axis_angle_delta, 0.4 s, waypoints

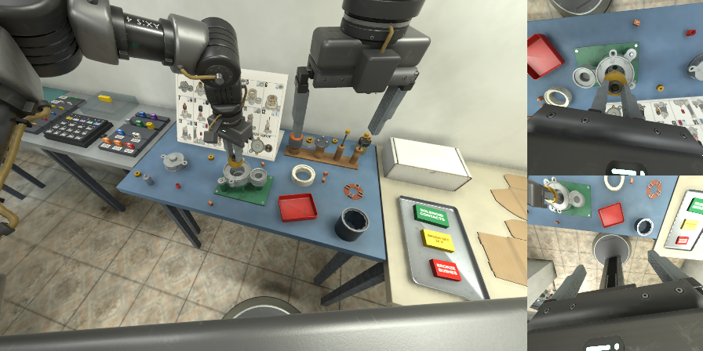R 364 -133 376, 0 0 -100, 0 -100 0, 110. L 540 55 148, 0 1 -100, 61 79 0, 23. Base. Camera 125 -7 563, 62 -4 -78, -6 -100 0

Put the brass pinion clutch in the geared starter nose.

right position: 0.0 0.2 0.0; rotation: -0.75 0.24 0.62 0.1
left position: 0.0 0.0 -2.0; rotation: -1.00 0.04 -0.03 0.4; gripper: 1.6
